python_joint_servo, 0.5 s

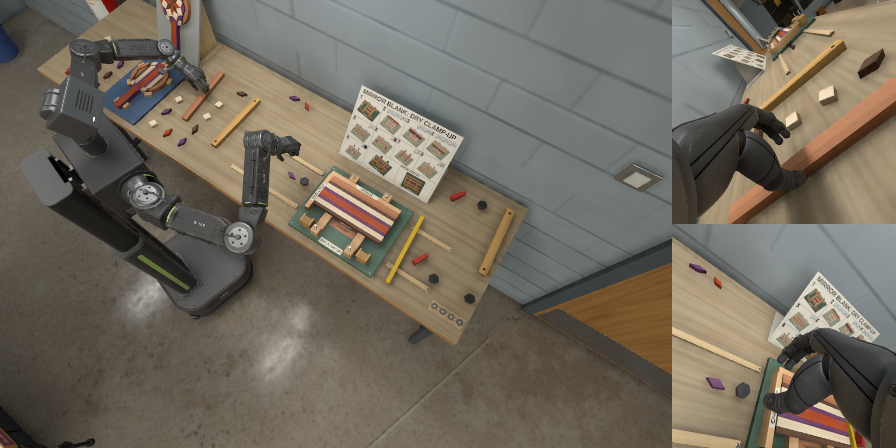R joints 80 68 -64 114 67 -81 45, 523 -290 231, -1 0 -100, 100 -1 -1, 41, tips 13 13 105, 20 66 105, 5 66 106, -8 33 56, -18 33 50. L joints 87 70 -111 82 145 -51 -86, 505 345 47, 6 -16 -98, -37 91 -18, 44, tips 13 -11 104, 20 -68 105, 5 -68 105, -9 -34 55, -18 -33 50. Torso joints 734. Base. Camera 158 -966 1355, 26 30 -92, 75 -66 0
right.servo_j([1.394, 1.178, -1.109, 1.997, 1.175, -1.414, 0.785])
right.gripper.move(0.041)
right.move_thumb(0.013, 0.013, 0.105)
right.move_index(0.020, 0.066, 0.105)
right.move_middle(0.005, 0.066, 0.106)
right.move_ring(-0.008, 0.033, 0.056)
right.move_little(-0.018, 0.033, 0.050)
left.servo_j([1.524, 1.228, -1.932, 1.428, 2.534, -0.885, -1.501])
left.gripper.move(0.044)
left.move_thumb(0.013, -0.011, 0.104)
left.move_index(0.020, -0.068, 0.105)
left.move_middle(0.005, -0.068, 0.105)
left.move_ring(-0.009, -0.034, 0.055)
left.move_little(-0.018, -0.033, 0.050)
torso.move(0.734)
base.move(0.000, 0.000, 0.000)

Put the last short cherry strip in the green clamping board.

left.servo_j([1.446, 1.195, -1.934, 1.386, 2.586, -0.843, -1.587])
left.gripper.move(0.029)
left.move_thumb(0.013, -0.019, 0.104)
left.move_index(0.020, -0.061, 0.105)
left.move_middle(0.005, -0.061, 0.105)
